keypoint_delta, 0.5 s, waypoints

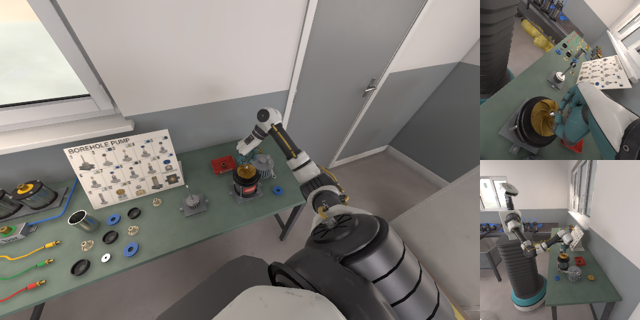R 30 521 490, 0 100 0, -91 0 -41, 3, tips 18 34 106, 18 58 108, 7 45 65, -10 41 58, -22 42 52. Base. Head -35 45. Camera 716, 0 71 70, 100 0 0

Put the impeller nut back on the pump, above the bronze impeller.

R500522500495501497503501501t500503499i500496498m500500500r500500500l500500500 B500500500
